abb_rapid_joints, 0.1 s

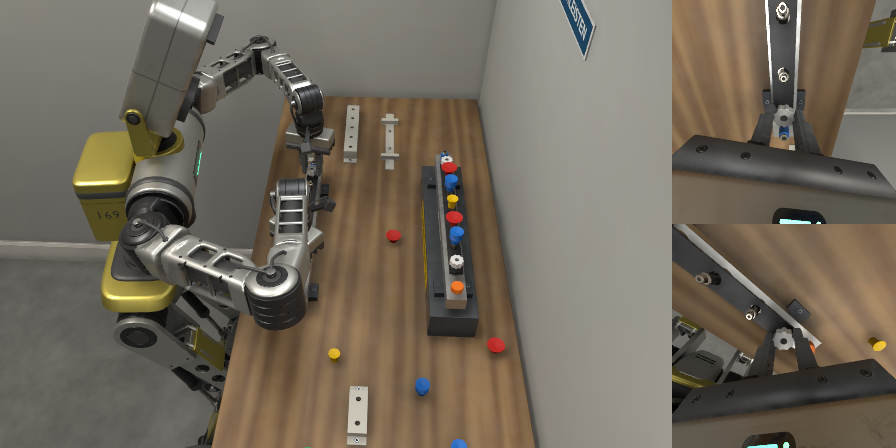R joints 104 41 -102 131 -84 81 -139, 305 -117 89, -1 0 -100, 74 -67 -1, 26. L joints 81 58 -78 128 -91 96 139, 343 202 89, 0 0 -100, -94 34 0, 26. Torso joints 387. Base. Camera 354 -1013 1113, 3 70 -71, 100 -5 -2
T_ROB_R: MoveAbsJ [103.6,40.7,-102.4,131.4,-84.1,80.5,-138.7], vmax, fine, tool0;
T_ROB_R: g_MoveTo 26.3;
T_ROB_L: MoveAbsJ [80.7,57.5,-78.0,127.6,-91.4,96.4,139.4], vmax, fine, tool0;
T_ROB_L: g_MoveTo 26.3;
Set_torso [387.1];
Set_base [0.0,0.0,0.0];

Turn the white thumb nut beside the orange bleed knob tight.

T_ROB_R: MoveAbsJ [104.5,40.6,-103.3,131.3,-83.9,79.8,-110.6], vmax, fine, tool0;
T_ROB_R: g_MoveTo 0.1;
T_ROB_L: MoveAbsJ [81.5,57.6,-78.8,127.7,-91.2,96.0,111.3], vmax, fine, tool0;
T_ROB_L: g_MoveTo 0.0;
Set_base [0.1,0.0,0.0];
